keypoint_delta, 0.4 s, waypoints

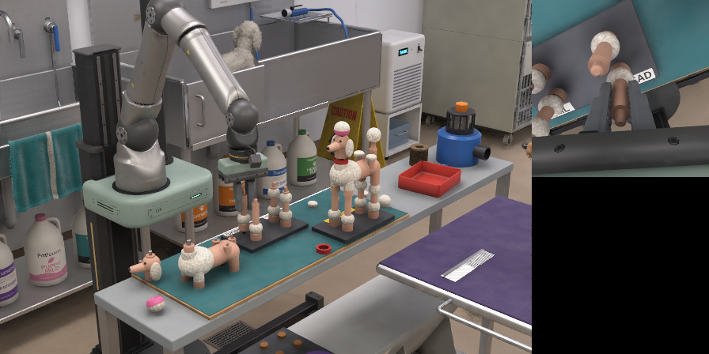R -61 767 1735, 0 100 0, -90 0 -44, 16. Base. Camera 867, 0 37 93, 100 1 0

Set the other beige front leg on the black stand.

R500512500492501496508501504 B500500500
